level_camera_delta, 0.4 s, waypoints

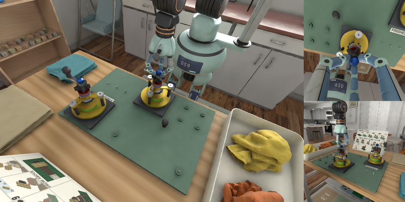R 57 364 484, 0 100 -1, -70 0 72, 25, tips 0 -21 147, 17 10 147, -18 10 147. Base. Camera 553, 6 75 66, 100 -8 0

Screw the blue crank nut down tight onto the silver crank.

R500502500500496500478t500522489i474484483m526486483 B500500500
